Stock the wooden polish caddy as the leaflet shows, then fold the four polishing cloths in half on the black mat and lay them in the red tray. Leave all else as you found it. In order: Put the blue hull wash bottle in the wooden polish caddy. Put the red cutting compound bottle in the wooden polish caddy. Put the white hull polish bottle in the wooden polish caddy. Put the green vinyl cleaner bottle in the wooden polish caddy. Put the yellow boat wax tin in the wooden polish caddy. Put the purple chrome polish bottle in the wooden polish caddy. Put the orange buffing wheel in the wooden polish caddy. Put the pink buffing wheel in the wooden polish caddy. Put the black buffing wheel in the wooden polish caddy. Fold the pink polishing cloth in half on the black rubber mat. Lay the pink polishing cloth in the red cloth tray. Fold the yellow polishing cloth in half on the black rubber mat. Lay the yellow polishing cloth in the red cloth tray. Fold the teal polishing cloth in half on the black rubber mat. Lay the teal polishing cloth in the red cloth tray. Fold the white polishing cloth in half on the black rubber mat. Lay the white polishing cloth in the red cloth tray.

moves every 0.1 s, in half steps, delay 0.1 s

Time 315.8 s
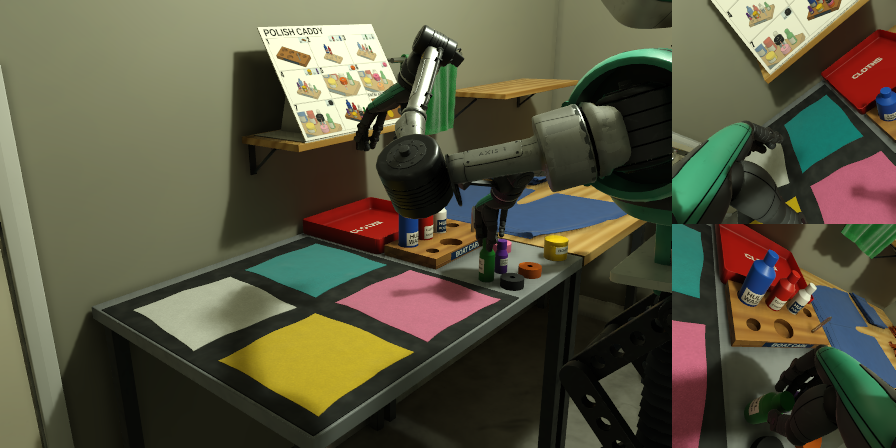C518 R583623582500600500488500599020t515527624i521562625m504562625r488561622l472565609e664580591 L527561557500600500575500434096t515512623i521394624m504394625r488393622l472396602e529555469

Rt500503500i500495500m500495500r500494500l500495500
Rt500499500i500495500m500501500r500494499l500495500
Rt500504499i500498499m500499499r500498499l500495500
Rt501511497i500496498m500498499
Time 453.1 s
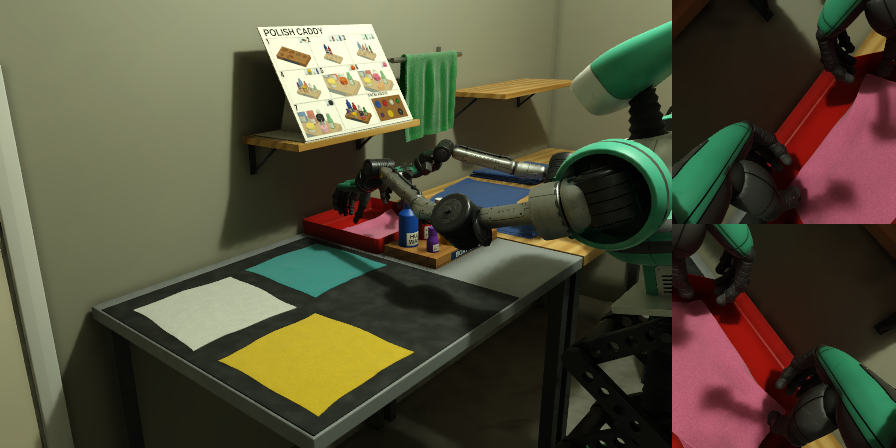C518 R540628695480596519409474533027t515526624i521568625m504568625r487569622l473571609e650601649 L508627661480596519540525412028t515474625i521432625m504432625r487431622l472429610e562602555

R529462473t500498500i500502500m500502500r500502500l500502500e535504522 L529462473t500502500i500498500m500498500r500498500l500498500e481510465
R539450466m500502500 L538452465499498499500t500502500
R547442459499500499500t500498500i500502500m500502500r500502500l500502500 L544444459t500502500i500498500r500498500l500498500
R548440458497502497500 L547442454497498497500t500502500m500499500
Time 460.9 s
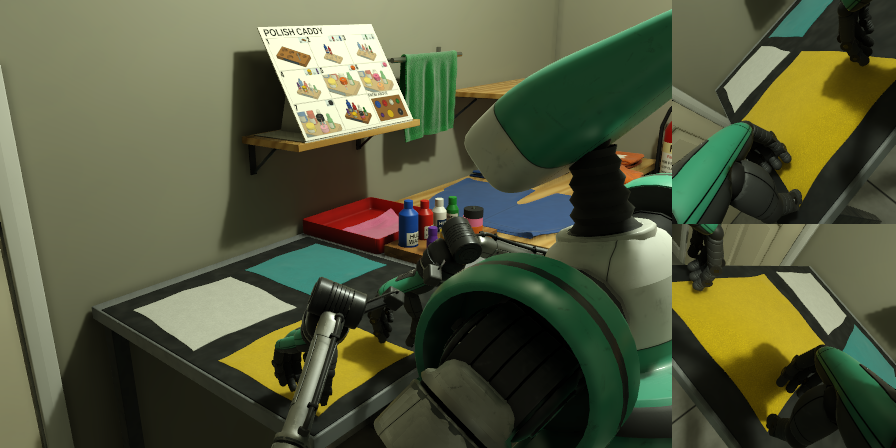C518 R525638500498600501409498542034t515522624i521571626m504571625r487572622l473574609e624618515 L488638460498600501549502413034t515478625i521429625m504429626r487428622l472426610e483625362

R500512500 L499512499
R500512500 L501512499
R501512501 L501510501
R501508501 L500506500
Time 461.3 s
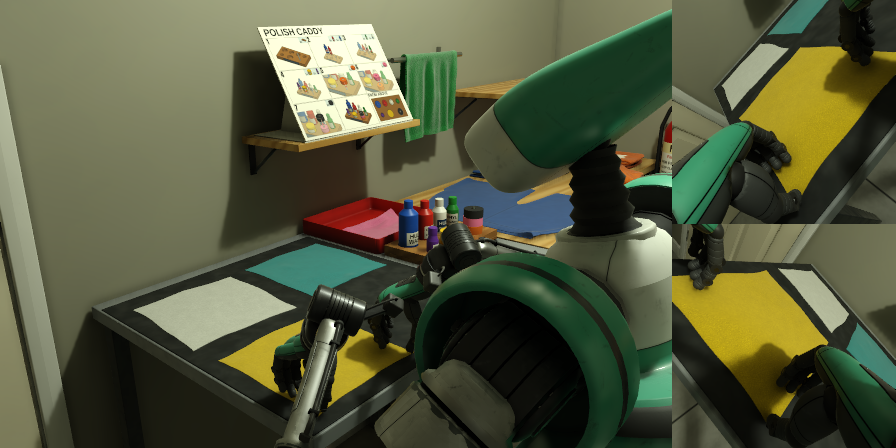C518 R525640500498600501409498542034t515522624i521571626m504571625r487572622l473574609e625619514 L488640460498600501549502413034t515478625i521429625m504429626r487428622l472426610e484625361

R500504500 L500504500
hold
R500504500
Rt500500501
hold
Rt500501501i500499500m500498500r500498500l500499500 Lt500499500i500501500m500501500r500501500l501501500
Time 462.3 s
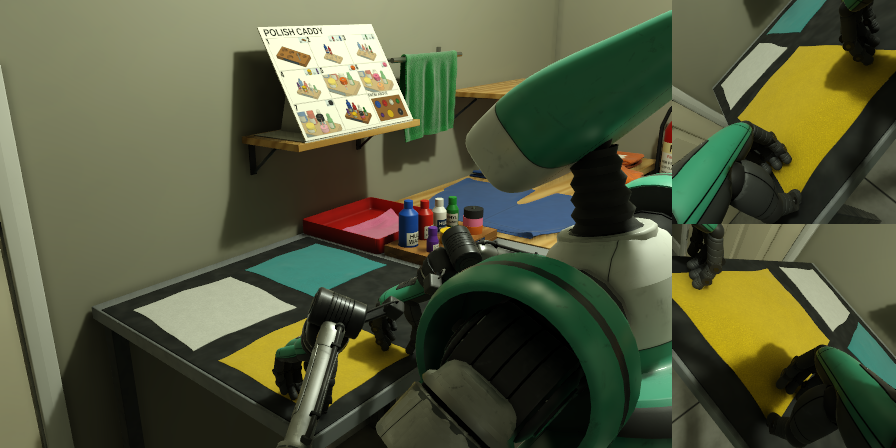C518 R525641500499600501409498542028t515525624i521566625m504569625r487566622l472567609e625619514 L488641460498600501549502413032t515477625i521431625m504431626r487430622l472428610e484625361

Rr500498500 L500504503t501486497i500506499m501503499r500505500l500505500
Rt500501500i500499500r500498500l500498500 Lt500501500i500499500m500500501r500497500l500497500
Rt500497501i500501501r500498500l500498500 Li500497501m500499501
Rt500495502m500500501l500498500 Lt500509502i500495501m500498501
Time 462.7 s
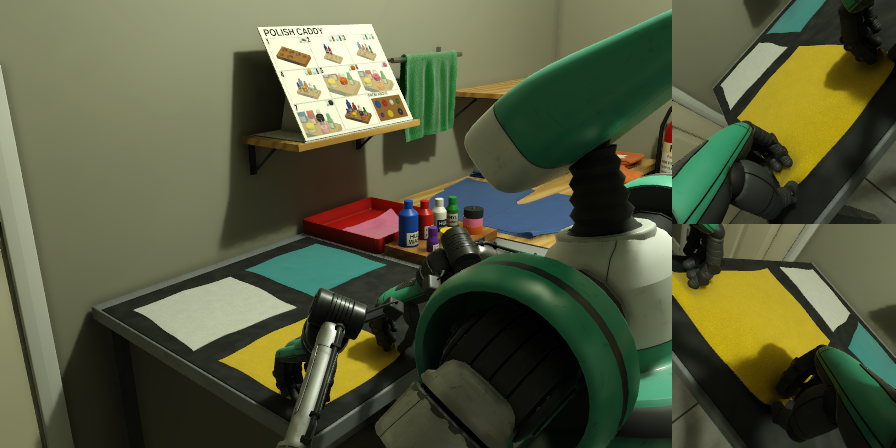C518 R524641500498600501409498542013t516536622i520562624m504566624r487563622l472565609e625619514 L488641461498600501549502413022t515470623i521434625m504433625r487432622l472430610e484626361

Rt500495502r500499500 Lt500505501m500499500r500501500l500501500
Rt500496501i501502501m500500501r500501500l500501500 Lt500498500i500501500m500501500r500506500l500506500
Rt499495502i501502501m500499501r500504500l500504500 Lt501493499i500505499m500502500
R500502497t499494502 Lt501487497i500508498m500504499
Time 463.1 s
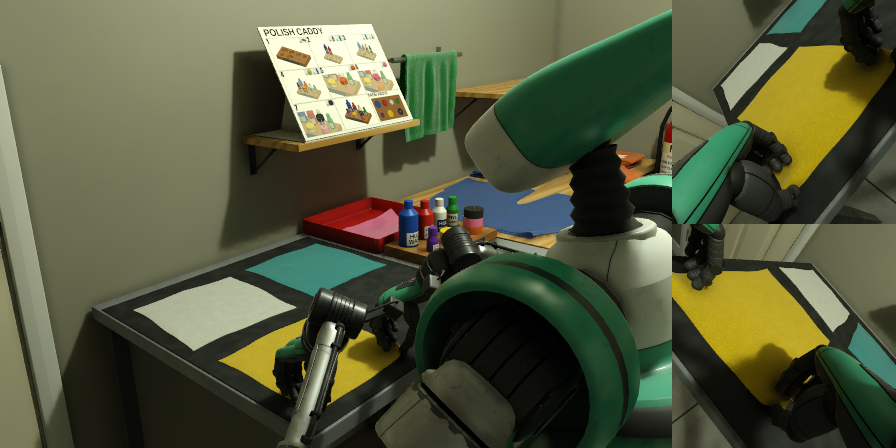C518 R524641500498600501409498542017t516532623i521564625m504566625r487563622l472565609e625619514 L488641461498600501549502413023t515471624i521433625m504433625r487436622l472434610e484626361

Rt499497502i500500501m500498501r500501500l500501500 Lt502480494i500511497m500506498r500502500l500502500
Rt500501500i500499500m500499500r500495500l500495500 Lt502483494i500509498m500506498r500502500l500502500
Rt501507498i500495499m500498499r500494500l500494500 L503500500t501487495i499507498m500506499r500502500l500503500
Rt501512496i500493498m500496498r500494500l500494500 Lt501492497i499506498r500503500
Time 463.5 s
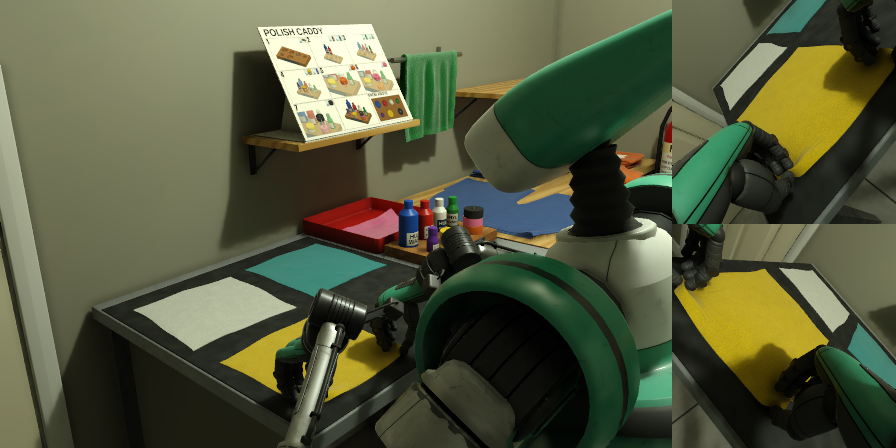C518 R524641500498600501409498542016t515533624i521563625m504565625r487561622l472563609e625619514 L489641461498600501549502413000t517455619i521440624m504440623r487439622l472437610e484626361

R499504499t501510497m500496499 Lt500495498i499506498r500503500l500503500
Lt500498500i500506499r500503500
Rt500501500i500498500 Lt500501501i500504500m500500501l500502500
Rt500503500i499498500 L500500500t500499500i500505499m500501500r500502500l500502500
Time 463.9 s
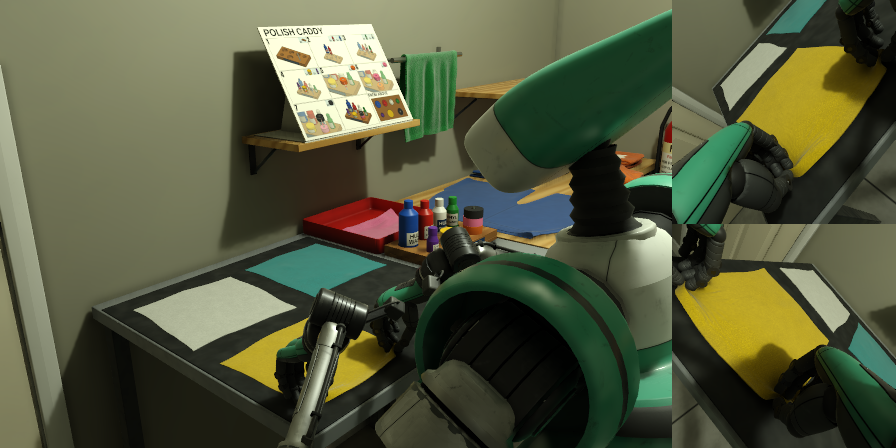C518 R524641500498600501409498542004t516541621i521558624m504562624r487558622l472560609e625619514 L489641461498600501549502413000t516455620i521440624m504441623r487442622l472440610e484626362

Rt501512496i499493498m501495499 Lt501489496i500510497m500504499l500502500
R500502497t502518492i499489496m501493498r500499500l500499500 Lt502485494i500512496m501505499r500502500
Rt502518492i500488496m500493498r500498500l500498500 L501502501m501504499
Ri500487495m500495498 Lt501486493i499514495m500504499r500502500l500502500
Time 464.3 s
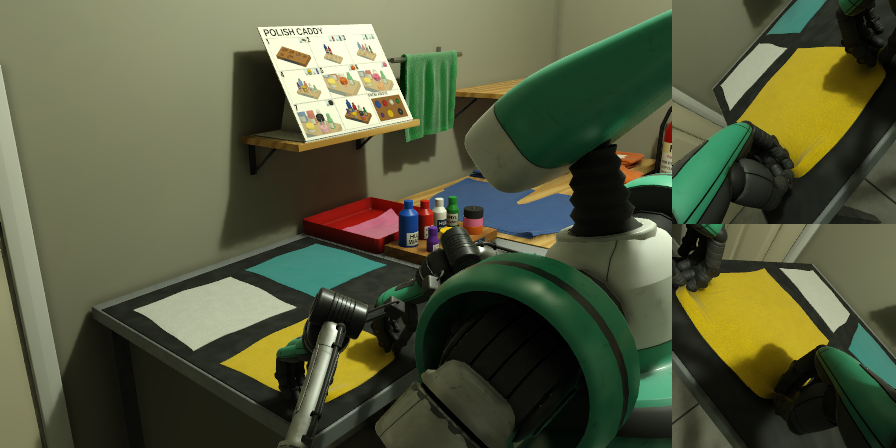C518 R524641500498600501409498542000t516545621i520558624m504558624r487557622l472559609e625620514 L489641461498600501549502413000t517453620i521440625m504444624r487444622l472442610e484626362

Rr500498500 Lt501486493m500505498r500502500
Rt502517492m500495498r500498500l501498500 Lt501485493l500502500
Ri499486495 Li499515495
Lr500501500l500501500
Rm501494498 Lm500505499
Rt502518492r500499500 Lt501484492i499516494r500501500l500501500
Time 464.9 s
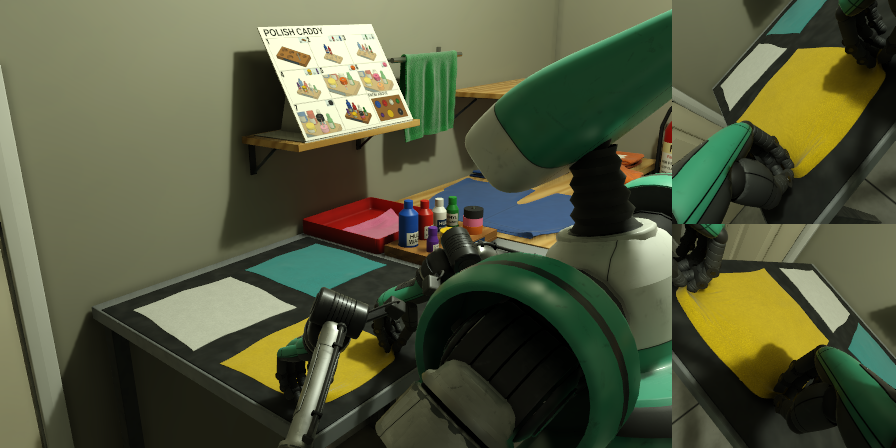C518 R524641500498600501409498542000t517545621i521558625m505557624r487554622l473556609e625620514 L489641461498600501549502413000t517453621i521441625m504446624r487447622l472445610e484626362

R499502499 Lr500501500l501501500
R499500499i499485495m500494498l500499500 L500500500m500505498r500501500l501502500
R497498500t502518491 L499496501
R496492501r500499500 L497490503t502483492r500501500e491492505
R494484505t502519491i498484494l500499500 L496484504500500497500
R493480507m500493498r500499500 L494480505t502483492i498516494
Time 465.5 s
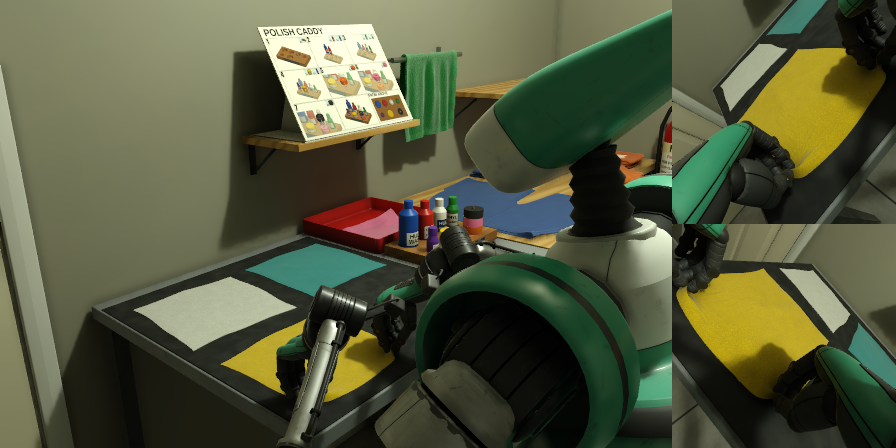C518 R524640500498600501409498542000t516545622i522558626m504557625r487553622l473555609e624620514 L489640461498600501549502413000t516453621i522441625m504447624r487448622l473446610e484625363

R493478507m500493497 L493478507500502500500
R493476507t502520490r500499500l500499500 L491478505m501505498r500501500
R493476507499500499500i499483493 L491476508i499516494l500501500
R491476508 L490476510t504483492
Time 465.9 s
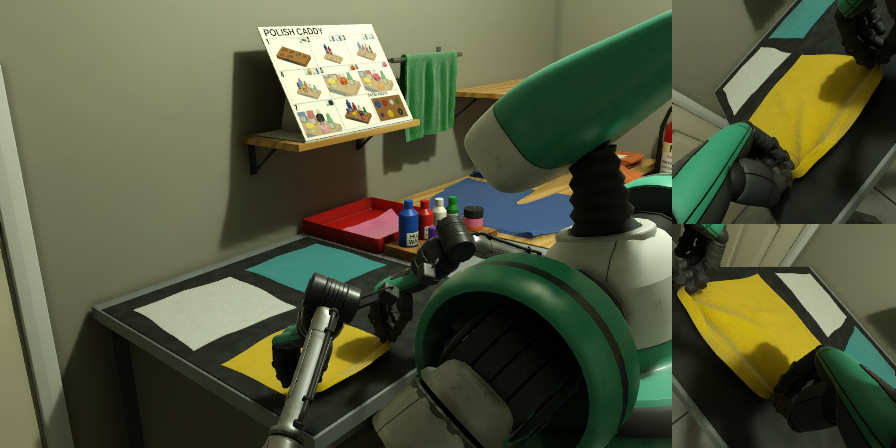C518 R522636501499600501409498542000t516545622i521558626m504556625r487552622l473554609e621619515 L487636463499600501548501412000t514452621i521442625m504446624r487448622l473446610e482624365

R488476511 L488476511i499516494
R484476515 L483476514
R481474518 L478476518m500507497r500501500
R478474521 L478474521t504482491i498516493l500501500
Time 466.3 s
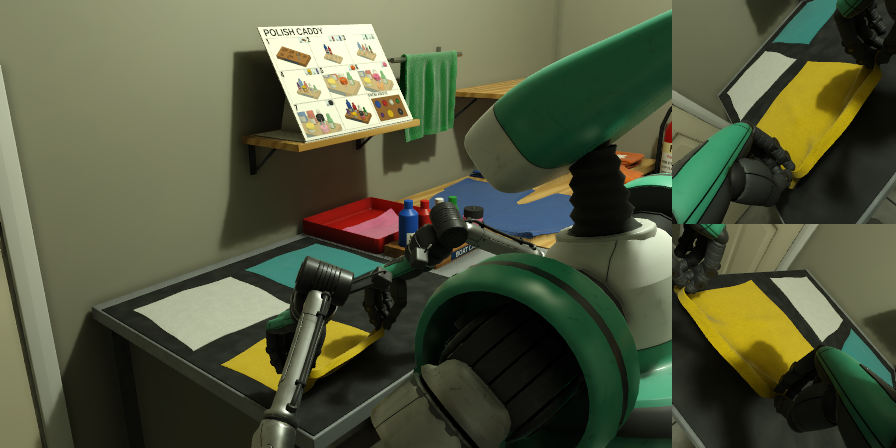C518 R519630504499600501409499542000t515545622i520558626m504556625r487552622l473554609e615617516 L484630466499600501548501413000t514452621i522443626m504446624r487449622l473447610e480622371

R475474523 L477474522
R474474525 L475474523m501507497
R474474525 L472476523
R474480525 L471480525
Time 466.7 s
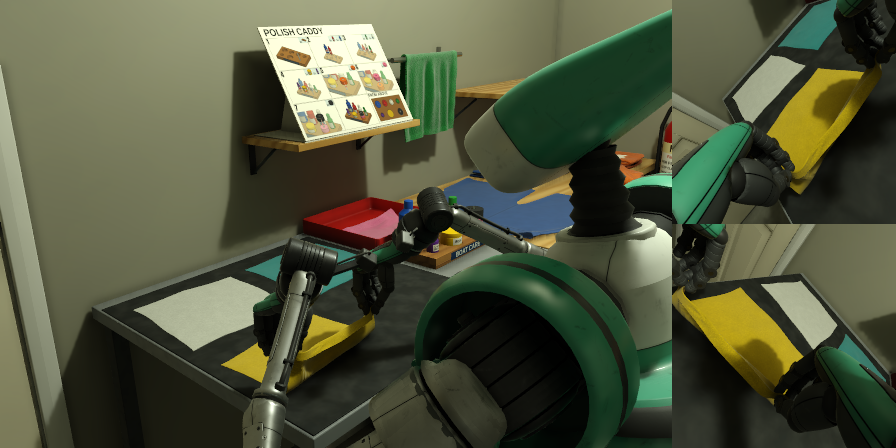C518 R514625509499600500409499542000t515545622i520558626m504556625r487552622l473554609e609615517 L479624471499600501548501412000t513452621i521443625m503446625r487450622l473448610e478620377

R472488526 L471486527
R469494529 L469494529i499516494
R468498530 L468500530
R467502532 L467502532
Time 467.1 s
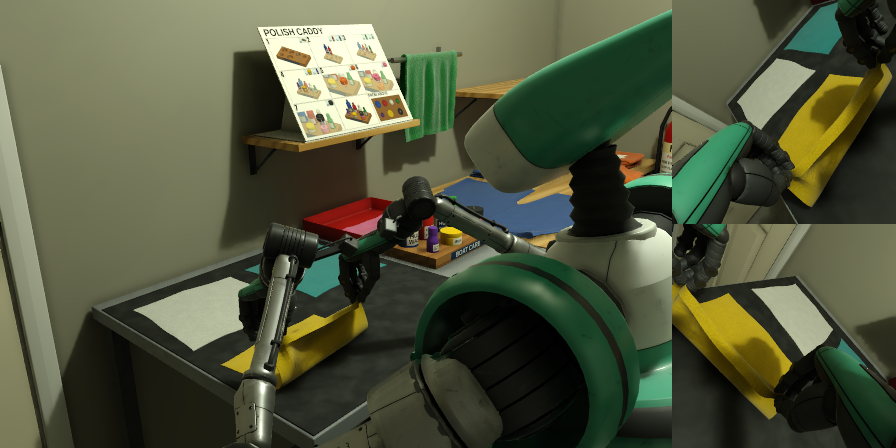C518 R507622515499600500409499542000t515545622i520558626m504556625r487552622l473554609e604613518 L472622477500600501548501412000t513452621i521444625m503446625r487450622l473448610e477617383

R465502530 L468502530r500501500
R471502527 L471502527
R475502523 L474502522
R483502516 L483500516
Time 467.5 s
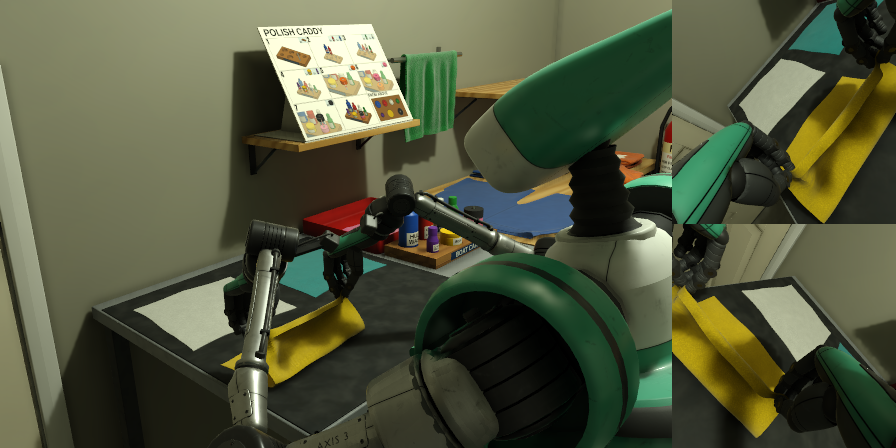C518 R501623521499600500409499542000t515545622i520558626m504556625r487552622l473554609e600612517 L466623482500600501548501412000t513453621i521444625m503446625r487451622l473448610e477616386

R490500510 L488500511
R496500504
hold
hold
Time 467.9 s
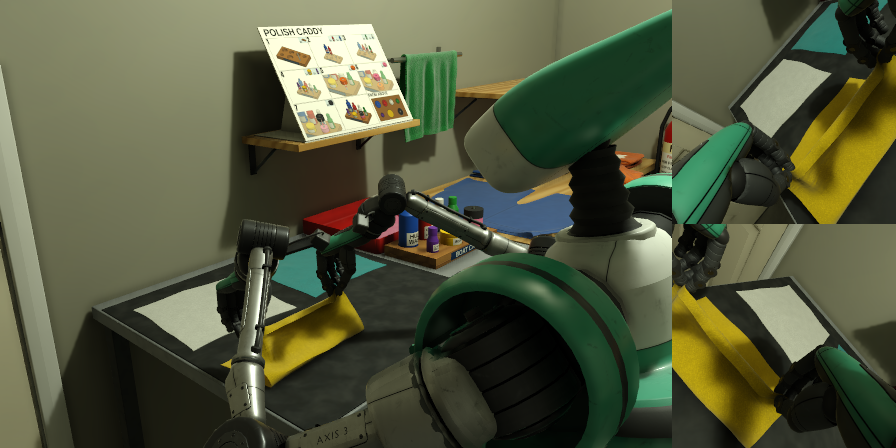C518 R498623523499600501409499542000t515545622i520558626m504556625r487552622l473554609e597612517 L463623485499600501548501412000t513453621i521444625m503446625r487451622l473448610e477616388

R499500501 L499502501
R496504504 L494504503500498500500
R490508507500498500500 L491508505
R487512510 L488510508500498500500
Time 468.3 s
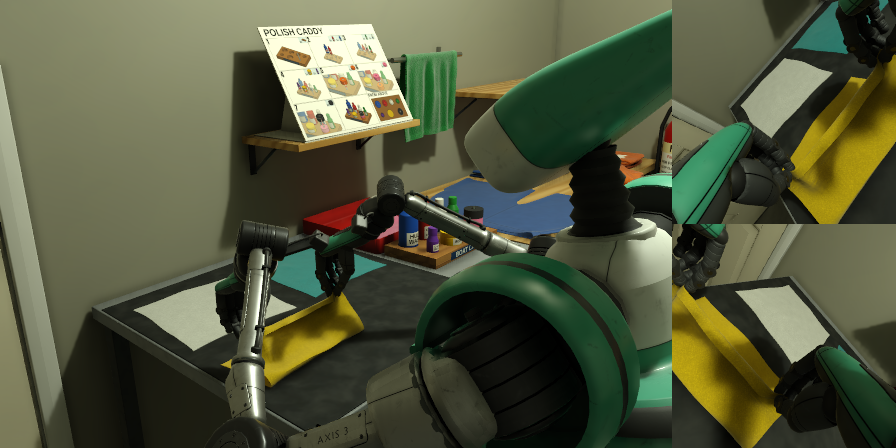C518 R497624524499600501409499541000t515545622i520558626m504556625r487552622l473554609e597612517 L462624485499600501549501413000t513453621i521444625m503446625r487451622l473448610e477616389

R483514511501496501500e493494501 L486514511500496500500
R480516514501496501500 L484518512501494501500
R480516516501496501500 L483518514
R478518515500496500500 L481518512500496500500
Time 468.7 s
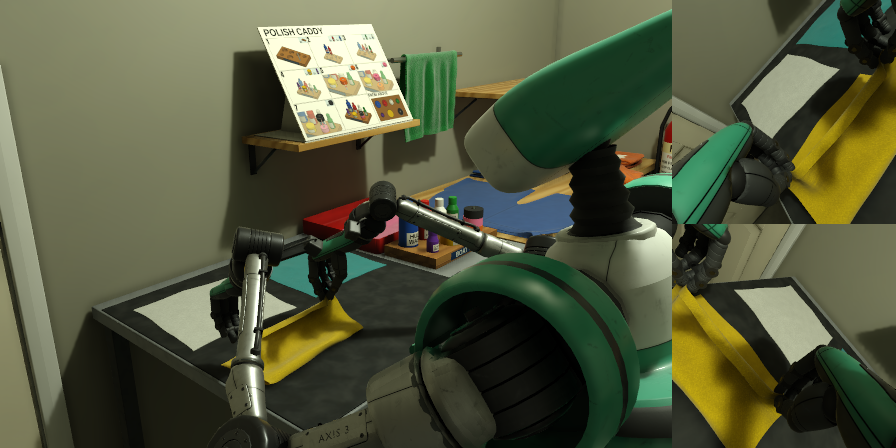C518 R493628527499600501408498539000t515545622i520558626m504556625r487552622l473554609e595611517 L459628488499600501552502414000t514453621i521444626m503446625r487451622l473448610e478616390

R480518514 L481518512500496500500
R483518514501498501500 L484518512
R484516512501498501500 L487516510501498501500
R487516510 L488516508
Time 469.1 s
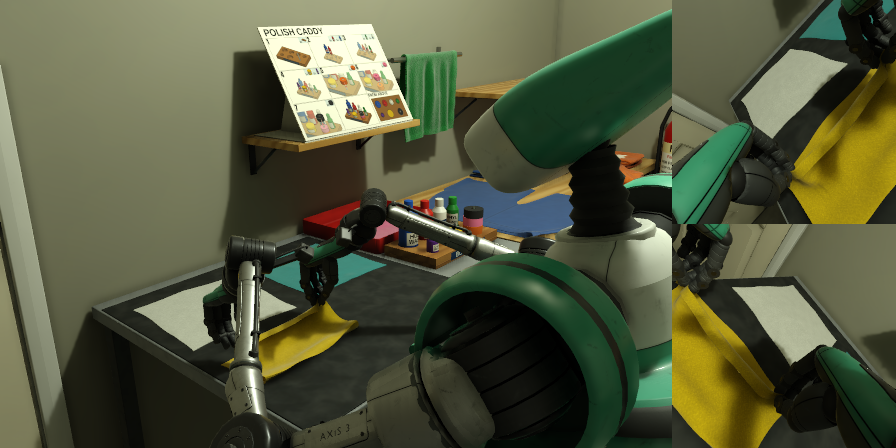C518 R489632530499600501407498537000t515545622i520558626m504556625r487552622l473554609e592611516 L455632491499600501553502415000t514453621i521444626m503446625r487451622l473448610e479616392

R488516508 L490516507
R488516508 L490516507
R488516508 L490516507
R490516507 L490516507
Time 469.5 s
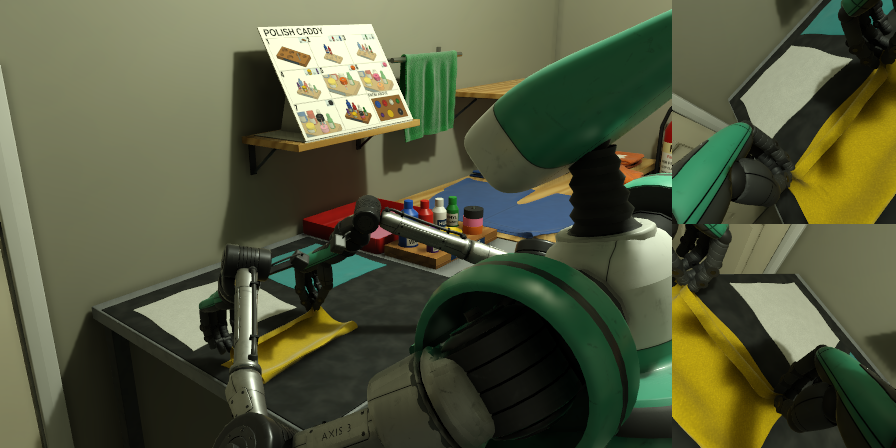C518 R486635532499600501407498537000t515545622i520558626m504556625r487552622l473554609e590612515 L453635492499600501554502416000t514453621i521444626m503446625r487451622l473448610e479617392

R490514507 L491514505
R491510505 L494510505
R493506504 L496508504
R497504503 L497504503
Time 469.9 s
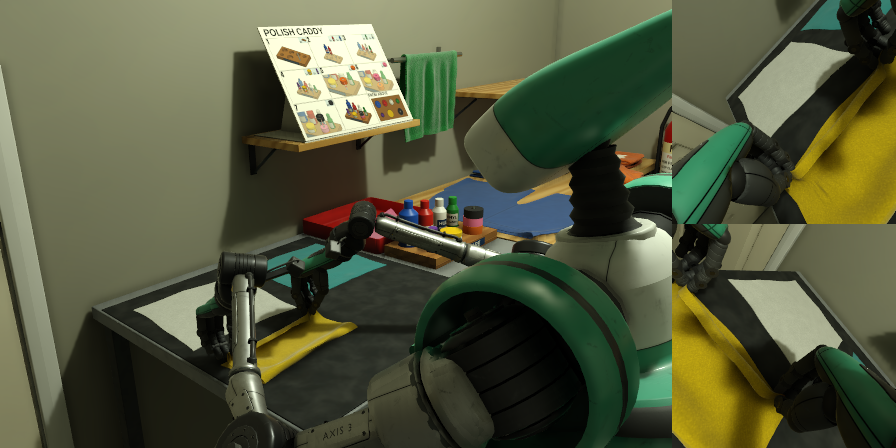C518 R484638533499600501407498537000t515545622i520558626m504556625r487552622l473554609e589612514 L451638493499600501554502416000t513453621i521444626m503446625r487451622l473448610e480617393

hold
hold
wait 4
R499498499
hold
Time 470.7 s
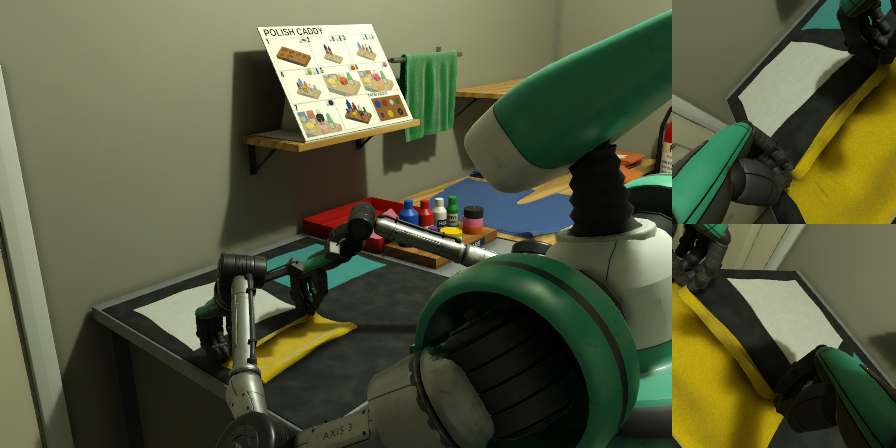C518 R484638534499600501407498537000t515545622i520558626m504556625r487552622l473554609e589612514 L451638494499600501554502416000t513453621i521444626m503446625r487451622l473448610e480617393

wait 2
Rt503519491i500484494
Rt502514494i500487495m501495498 Lt504485493i499514495m501506498r500499500
Rt502511496i500488496m501496498 L500500500t503496499i500507498m501502499r500496500l499497500
Rt501508497i500490497m500497499r500501500l500501500 Lt502508502i500500499m501497500r500493500l499493500
R499498501t500501500i500494498m500499499r500503500l500503500 L499498501t501509503i499501500m500498500l500495500
Rt500491502i500500499m500502500r500507500l499507500 L499498501t502515503i499497499m500494500r500493500l500493500
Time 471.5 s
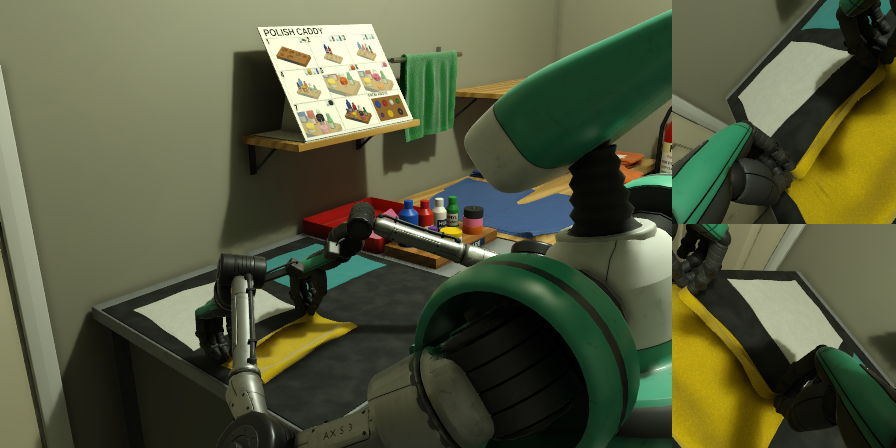C518 R484638534499600501407498537000t516545622i521558626m504557625r487552622l473554609e589612514 L451639494499600501554502416000t514456622i522443626m504444625r487446622l472444610e480617393

R499498501t499492502i500499499m500501500r500505500l500505500 L499498501t501509502i499499500m500498500r500497500l500497500
R499500501t500487502i500505500m500505501r500507500l500506500 Lt500507500i500494500m500495500r500494500l500494500
R499498501t500495501i500502501m500501501r500502500l500502500 L499498501t499500500i500499500m500499500r500499500l500498500
R499498501t500494500i500506500m500505500r500506500l500506500 Lt500503500i500495500m500495500r500495500l500495500
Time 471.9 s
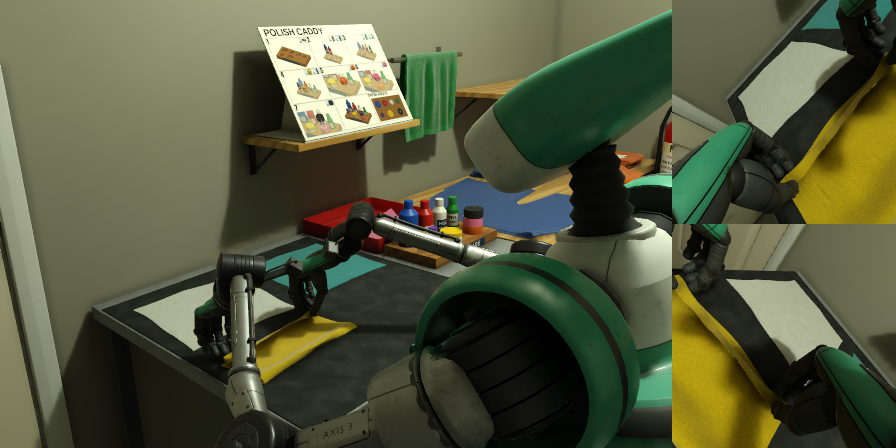C518 R484638534499600501407498537011t515534625i521559625m504560626r487560622l472561609e588612514 L450638494499600501554502416013t515468625i521440625m504440625r487440622l472438610e480617394

R499498501t500501500i501500500m500500499r500501500l500501500 L499498501t500499500i500499500m500499500r500499500l500499500
R499496501t500495500i500505500m500505500r500506500l500506500 L499496501t500505500i500494500m500495500r500494500l500495500
R499492501t500499500i500501500m500501500r500501500l500501500 L499492501t500500499i500499500m501500500r500499500l500500499
R499486501t500494500i500505500m500506500r500505500l500506500 L499486501t500506500i500495500m500495500r500495500l500495500
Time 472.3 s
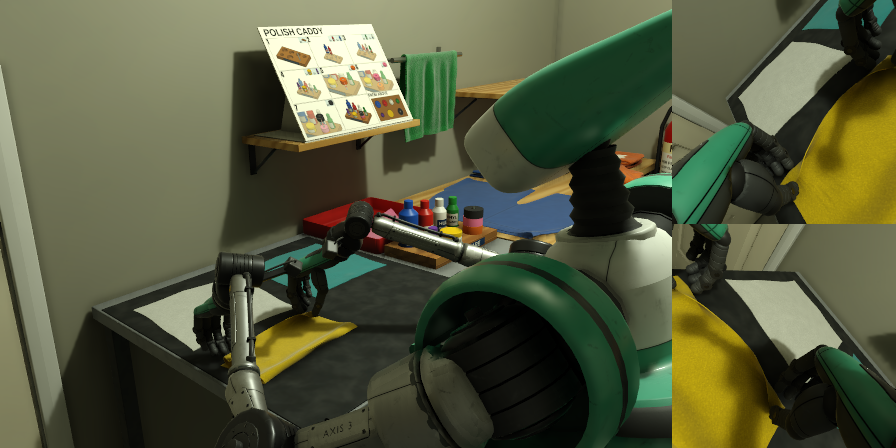C518 R483638534499600502407498537018t515531625i521563625m504563625r487564622l472566609e588611514 L450638494499600501554502416018t515469625i521437625m504437625r487436622l472434610e480617394

R499482501t500500499i500501500m500501500r500499500l501500500 L499480501t500501500i501500500m500499500r500500499l500499500
R500478500t500495500i500505500m500505500r500505500l500505500 L499478501t500506500i500495500m500494500r500495500l500494500
R499478499t500499500i500501500m500501500r500501500l500501500 L499478501t500501500i500499500m500499500r500499500l500499500
R497480500t500495500i500504500m500504500r500505500l500505500 L499482501t500505500i500495500m500496500r500495500l500495500
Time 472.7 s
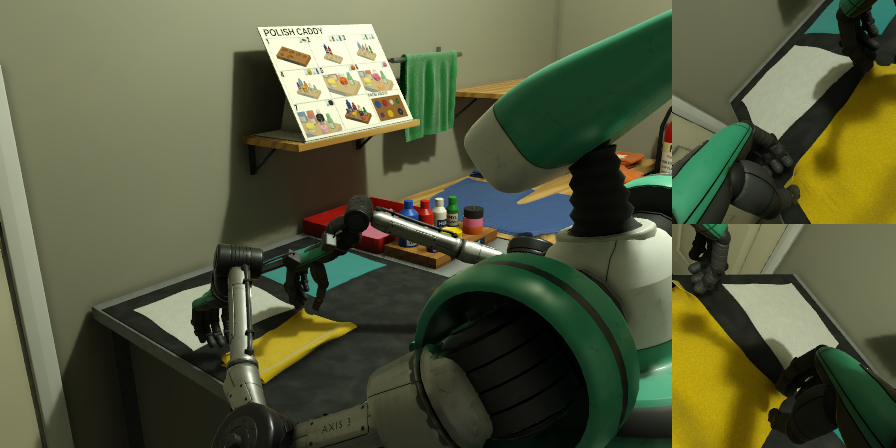C518 R483634535499600502407498537025t515527624i521567625m504567625r487567622l472569610e587610514 L449634495499600502554502416026t515473624i521433625m504433625r487433621l472430609e479615395

R499486501i500503500m500503500 L500486500t500503500
R500492500r500503500 L500492500
hold
L500498500
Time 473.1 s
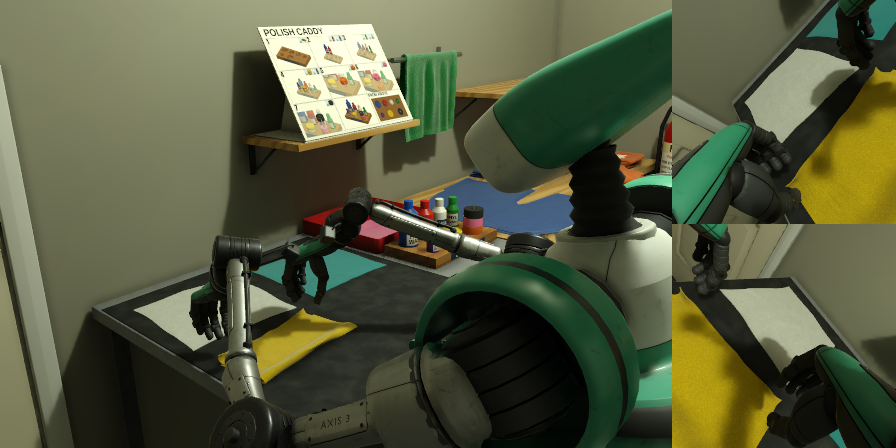C518 R483631535499600501407498537032t515523624i521570625m504570625r487571622l473573610e586609514 L449632495499600502554502416032t515477624i521430625m504430625r487429621l472427609e479614396

hold
hold
R506500495501498501500 L507500496
R514500489 L516500491501502501500
R527500480504498504500 L529500481503502506500
